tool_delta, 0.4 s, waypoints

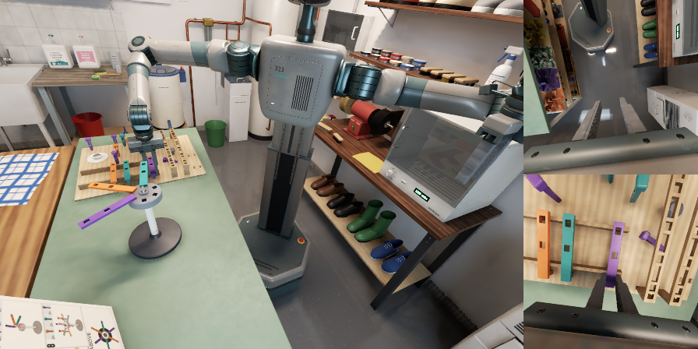R -419 667 843, 0 100 0, 90 -1 44, 21. L 572 323 487, 1 100 1, 91 -1 40, 44. Base. Camera 1595, 6 60 79, 100 -10 0

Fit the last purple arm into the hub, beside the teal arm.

R493500448501500507492 L500500500
